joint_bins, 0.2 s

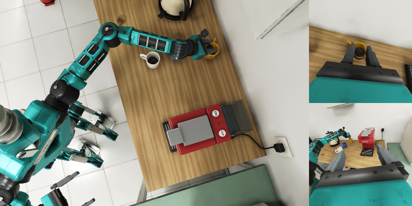R joints 66 26 -17 140 -109 78 29, 332 -24 323, 47 88 -11, 88 -46 5, 94. L joints 109 84 -101 75 -127 57 47, 495 719 123, 54 60 -59, 74 -67 0, 35. Torso joints 126. Camera 461 246 1127, -7 12 -99, 88 47 0

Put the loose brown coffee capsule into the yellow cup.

127 128 128 129 128 128 128 255 127 124 126 115 134 120 121 0 129
